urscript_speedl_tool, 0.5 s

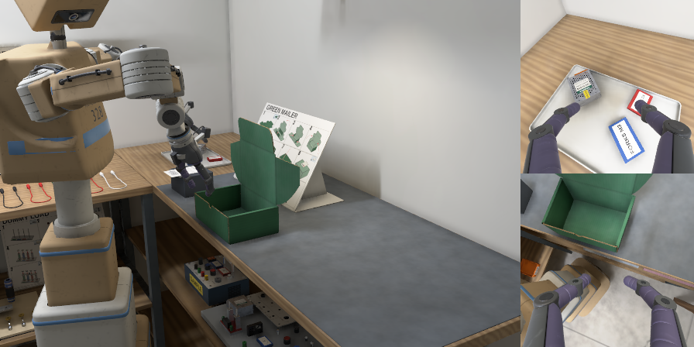R -167 477 1387, 20 92 33, 71 9 -70, 48, tips 0 -33 146, 0 32 146. L -277 567 2273, 36 76 54, 81 3 -59, 82, tips 0 49 146, 0 -49 147. Base. Camera 659, -1 30 95, 100 2 0

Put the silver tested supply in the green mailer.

speedl(in_tool([0.001, 0.000, 0.000, 0.00, 0.00, 0.00]), a=5) # right
rq_move(156) # right
set_thumb([0.000, 0.000, 0.000]) # right
set_index([0.000, 0.000, 0.000]) # right
speedl(in_tool([0.081, -0.114, 0.115, 0.28, 0.12, -0.39]), a=5) # left
rq_move(89) # left
set_thumb([0.000, 0.000, 0.000]) # left
set_index([0.000, 0.000, 0.000]) # left
set_base([0.000, 0.000, 0.000])
